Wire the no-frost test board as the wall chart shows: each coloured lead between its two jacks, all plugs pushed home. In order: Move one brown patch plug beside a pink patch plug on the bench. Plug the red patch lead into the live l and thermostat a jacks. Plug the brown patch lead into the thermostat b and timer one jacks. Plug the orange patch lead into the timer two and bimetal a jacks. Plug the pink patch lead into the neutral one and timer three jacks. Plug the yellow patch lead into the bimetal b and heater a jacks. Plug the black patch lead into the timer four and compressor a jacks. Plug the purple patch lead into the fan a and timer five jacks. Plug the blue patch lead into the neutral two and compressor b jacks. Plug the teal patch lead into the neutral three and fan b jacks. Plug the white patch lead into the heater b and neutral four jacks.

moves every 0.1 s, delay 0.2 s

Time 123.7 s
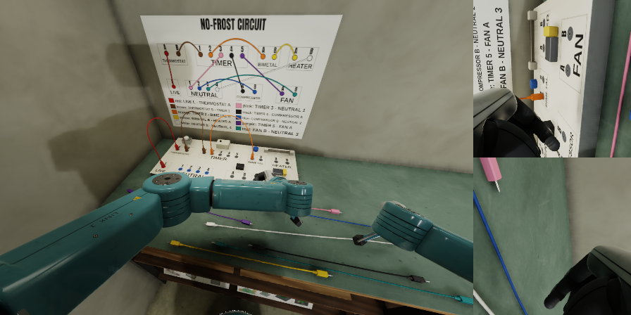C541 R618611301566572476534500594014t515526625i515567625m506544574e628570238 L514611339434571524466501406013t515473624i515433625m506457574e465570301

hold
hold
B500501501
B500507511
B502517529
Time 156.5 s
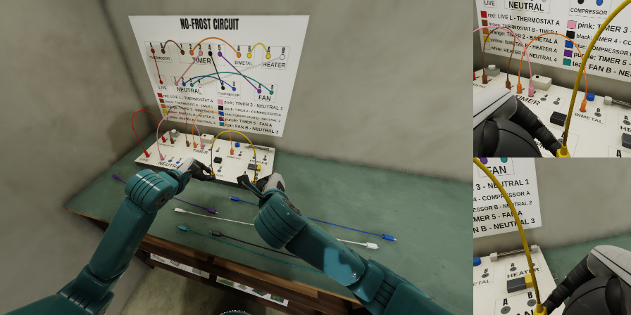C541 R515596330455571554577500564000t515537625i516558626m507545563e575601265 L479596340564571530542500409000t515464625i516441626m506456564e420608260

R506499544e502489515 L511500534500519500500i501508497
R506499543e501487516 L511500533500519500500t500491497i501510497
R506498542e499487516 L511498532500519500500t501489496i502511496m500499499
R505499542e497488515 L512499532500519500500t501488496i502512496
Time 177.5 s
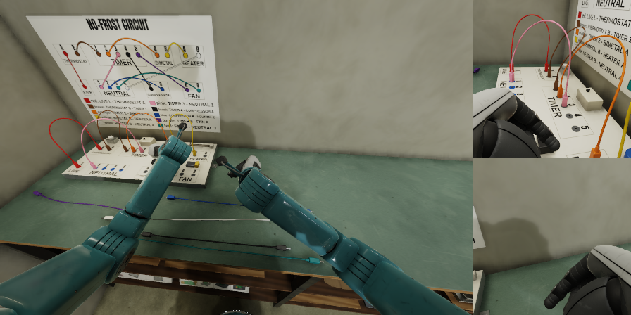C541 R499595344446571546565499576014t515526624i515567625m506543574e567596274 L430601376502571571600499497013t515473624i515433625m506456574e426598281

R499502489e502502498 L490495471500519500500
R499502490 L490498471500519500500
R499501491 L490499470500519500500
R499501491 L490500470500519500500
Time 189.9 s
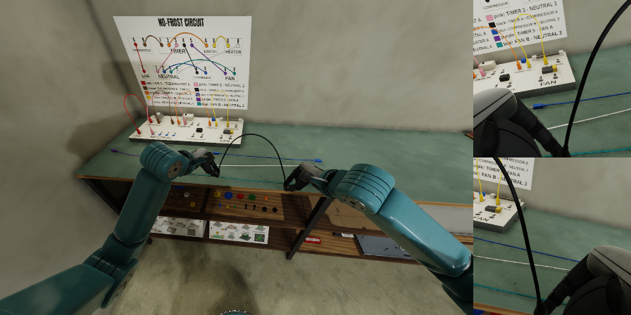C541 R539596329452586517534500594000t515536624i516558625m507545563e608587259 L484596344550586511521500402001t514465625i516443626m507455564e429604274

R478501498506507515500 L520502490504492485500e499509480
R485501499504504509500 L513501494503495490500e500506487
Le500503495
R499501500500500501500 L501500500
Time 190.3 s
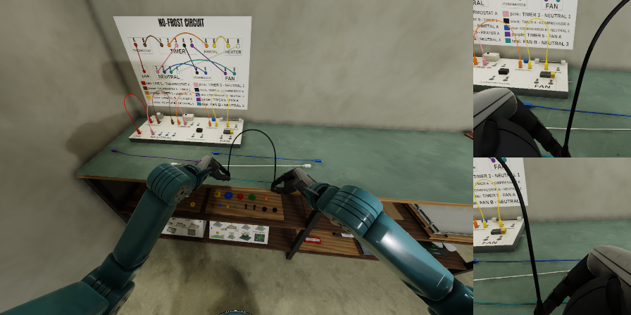C541 R529596328437572529542500591000t515536624i516558625m507545563e603595253 L492596340566572522532500405001t514465625i516443626m507455564e429608265

L500500500500500500500
hold
L500500500
B503502501
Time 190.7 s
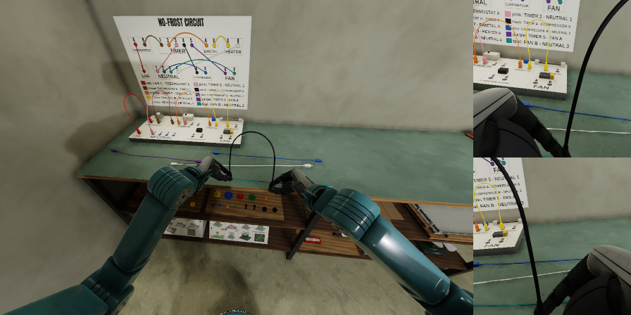C541 R529596328436571530543500590000t515536624i516558625m507545563e602596252 L493596340567571523533500406001t514465625i516443626m507455564e429609264

B510506505
B520512510
B529517514
B536522518
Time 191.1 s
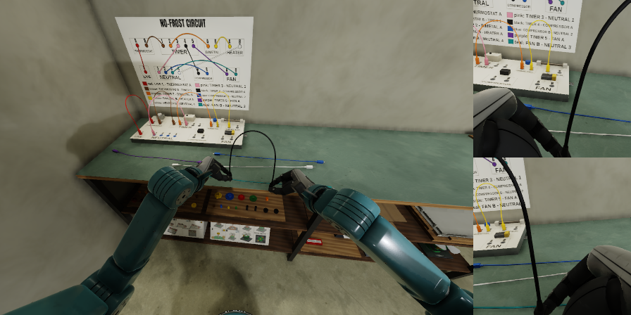C541 R529596328436571530543500590000t515536624i516558625m507545563e602596251 L493596340567571523533500406001t514465625i516443626m507455564e430609264

B543527521
B548531524
B552534526
B555535528
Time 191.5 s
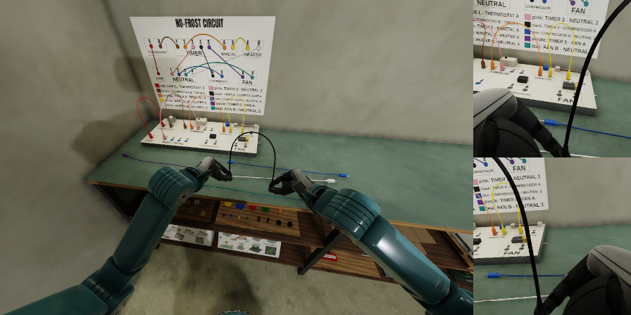C541 R529596328436571530543500590000t515536624i516558625m507545563e603596249 L493596340567571523533500406001t514465625i516443626m507455564e431609262

B557536529
B556536528
B554535527
B551533526
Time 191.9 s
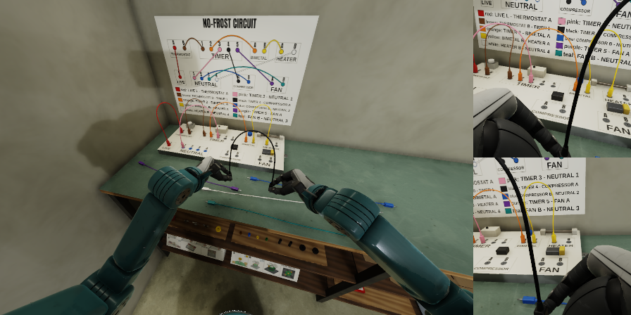C541 R529596328436571530543500590000t515536624i516558625m507545563e603596248 L493596340567571523533500406001t514465625i516443626m507455564e431609261

B547530524
B541525520
B534521517
B526516513
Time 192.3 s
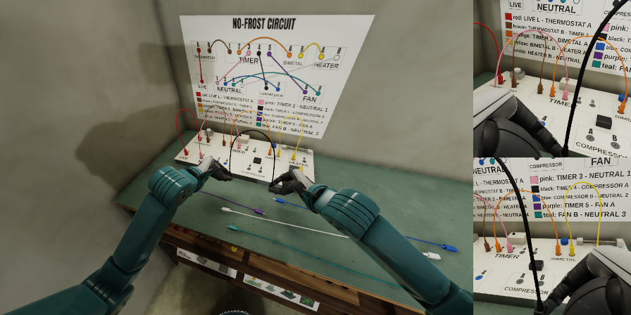C541 R529596328436571530543500590000t515536624i516558625m507545563e603596248 L493596340567571523533500406001t514465625i516443626m507455564e431609261

B517511509
B508505504
hold
hold
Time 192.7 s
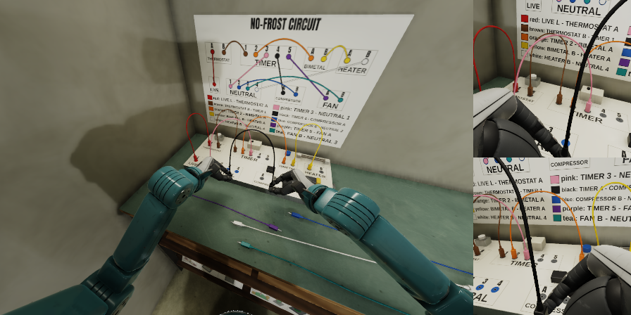C541 R529596328436571530543500590000t515536624i516558625m507545563e602596251 L493596340567571523533500406001t514465625i516443626m507455564e430609263

hold
hold
hold
hold
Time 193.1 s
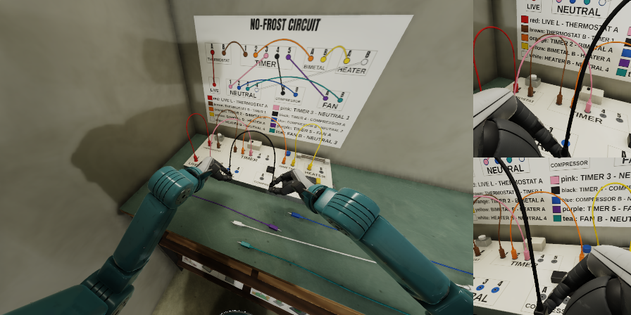C541 R529596328436571530543500591000t515536624i516558625m507545563e602596252 L493596340567571523533500406001t514465625i516443626m507455564e429609264

R501500523500498500500 L512500507500496500500e505496511
R503501547499497500500 L524500514500493500500e509491522
R504501560499496500500 L529504518500491500500e511489526
R503501559500495500500 L528509516500491500500e511490523
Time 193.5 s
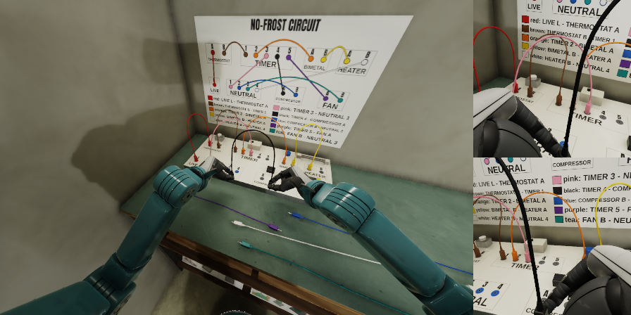C541 R529596334435571529541500591000t515536624i516558625m507545563e601596254 L496596342566571525536500407001t514465625i516443626m507455564e430608266

R501500558500495500500 L527512513500491500500t501489497i502510497e511490520
R500501557500495500500 L526514512500492500500t501490497i502509497e512489519
R500507555501496500500 L526515512500492500500e515490516
R500513551501496500500 L525515512501492500500e521494510
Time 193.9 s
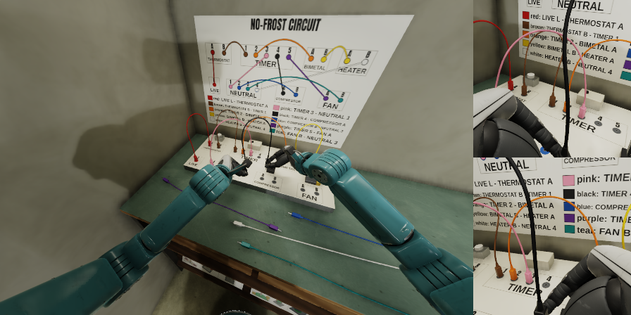C541 R530597358434571523535502594000t515536624i516558625m507545563e597590268 L508600348562571534548500412001t514465625i516443626m507455564e435604275

R499518545501496500500 L523512511501494500500
R499519539501497500500 L520511509500497500500t501490497i501510497
R498519533501498499500 L517510508
R498517528 L515509508500499499500
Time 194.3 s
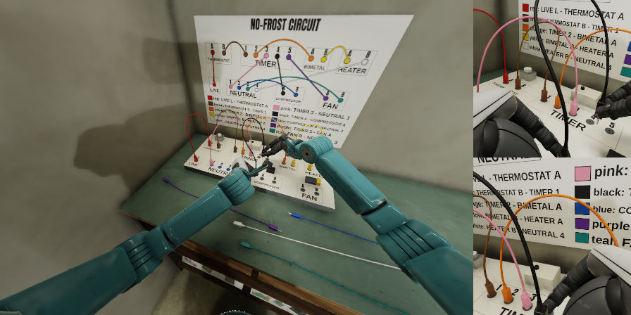C541 R529603377432571519528502596000t515536624i516558625m507545563e588583279 L517606354558571540556500417001t514465625i517443626m507455564e443601280

R498516524 L513507507
R499513521500500500500i502487495 L511506505500500500500
R499508513 L506504503
hold
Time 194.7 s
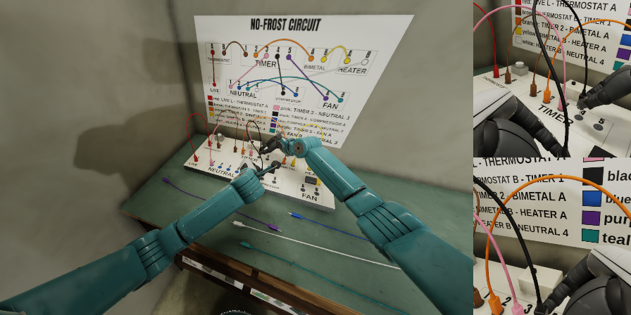C541 R529609388432571518527501596000t515536624i516558625m507545563e579579286 L523609356559570540557500418001t514464625i516443626m507455564e450600281

hold
hold
hold
hold
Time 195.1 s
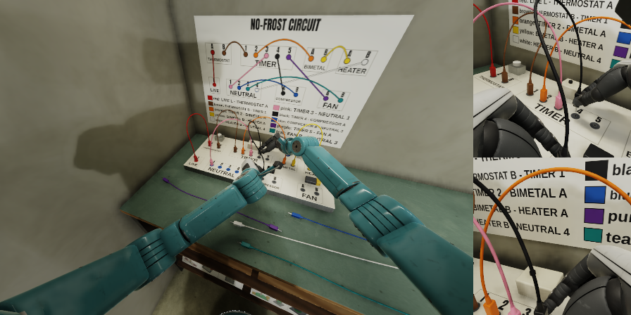C541 R528611391432571518527501596000t515536624i516558625m507545563e575576289 L525610357559570540557500418001t514464625i516443626m507455564e451599281

hold
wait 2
R501502500 L500502499
R501504500 L501505499
R500506500 L501507499
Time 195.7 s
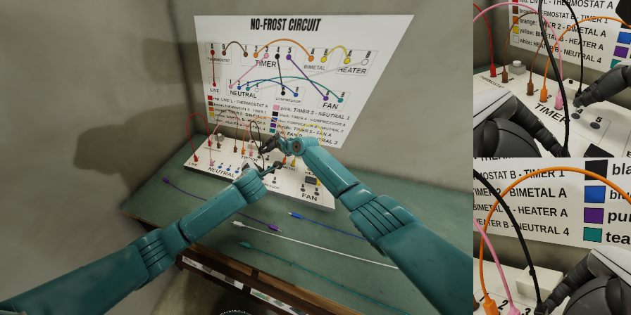C541 R528611391432571518527501596000t515536624i516558625m507545563e575577289 L524610357559570540557500418001t514464625i516443626m507455564e451599281

R500506500 L501507500
R500506500501500500500 L500507500
R500506500502500500500 L500506500499500500500
hold
